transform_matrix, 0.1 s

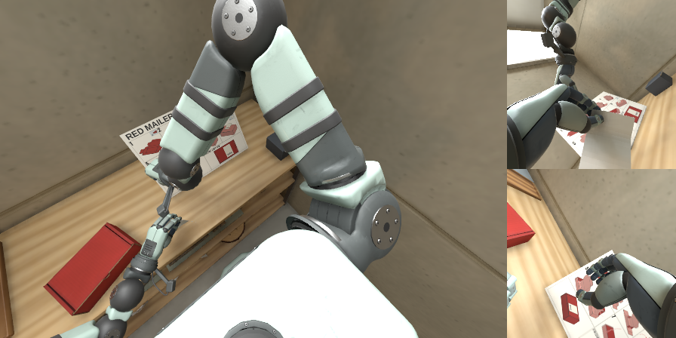R 463 24 1023, 22 6 -97, 91 35 23, 32, tips 13 21 104, 18 65 106, 3 64 105, -11 64 102. L 366 59 944, 44 -70 -56, -30 47 -83, 3, tips 13 -32 104, 18 -47 105, 3 -47 105, -10 -48 102. Base. Head -39 60. Camera 101 -20 1516, 39 -33 -86, -63 -78 1
right matrix: -0.358 0.907 0.222 0.463 0.933 0.354 0.062 0.024 -0.022 0.230 -0.973 1.023; gripper: 0.032; thumb: 0.013 0.021 0.104; index: 0.018 0.065 0.106; middle: 0.003 0.064 0.105; ring: -0.011 0.064 0.102
left matrix: -0.846 -0.304 0.438 0.366 -0.533 0.468 -0.705 0.059 0.009 -0.830 -0.558 0.944; gripper: 0.003; thumb: 0.013 -0.032 0.104; index: 0.018 -0.047 0.105; middle: 0.003 -0.047 0.105; ring: -0.010 -0.048 0.102
base: 0.000 0.000 0.000
head: -0.681 1.039

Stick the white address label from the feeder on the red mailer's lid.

right matrix: -0.357 0.909 0.216 0.466 0.934 0.348 0.081 0.011 -0.002 0.231 -0.973 1.020; thumb: 0.013 0.020 0.103; index: 0.018 0.066 0.105
left matrix: -0.847 -0.306 0.435 0.370 -0.532 0.482 -0.696 0.046 0.004 -0.821 -0.571 0.942; thumb: 0.013 -0.031 0.104; middle: 0.003 -0.047 0.106
base: 0.000 -0.002 0.001
head: -0.681 1.038
